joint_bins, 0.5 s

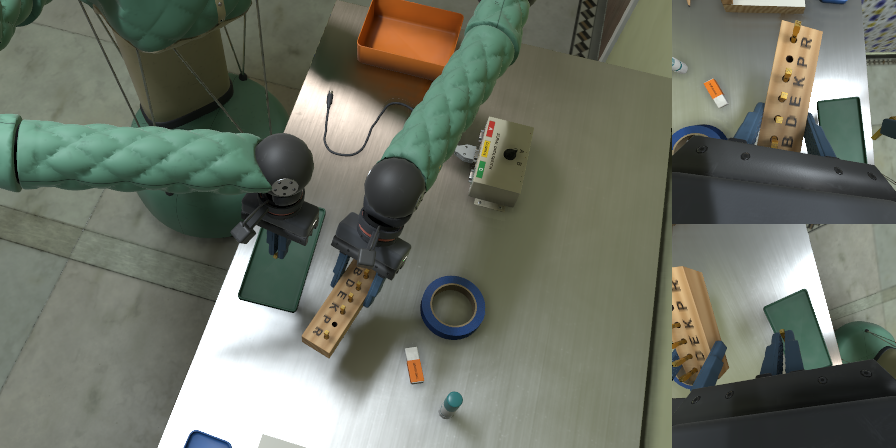R joints 116 36 -113 105 -81 83 -58, 775 -140 146, 10 -16 -98, -83 -55 0, 5. L joints 91 26 -85 89 91 -65 -2, 891 -68 122, 22 -44 -87, -90 -44 0, 52. Torso joints 532. Camera 1224 -324 1194, -37 25 -89, 52 85 1

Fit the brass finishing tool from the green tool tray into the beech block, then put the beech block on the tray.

136 127 123 136 88 120 69 0 128 128 128 128 128 128 128 88 128
